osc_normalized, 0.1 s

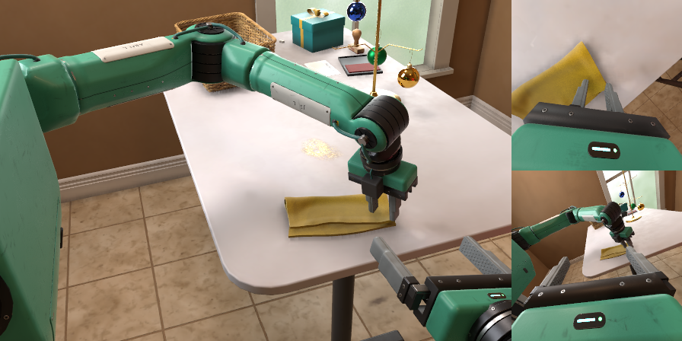R 563 -159 973, 3 100 -7, 97 -4 -26, 110. L 685 138 781, 18 13 -97, 55 -83 -1, 32. Camera 282 -520 1373, 20 81 -55, 96 -28 -7

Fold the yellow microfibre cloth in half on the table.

[0.002, -0.002, -0.002, 0.000, 0.000, 0.000, -1.00, -0.003, -0.001, -0.020, -0.010, -0.006, -0.013, 0.42]
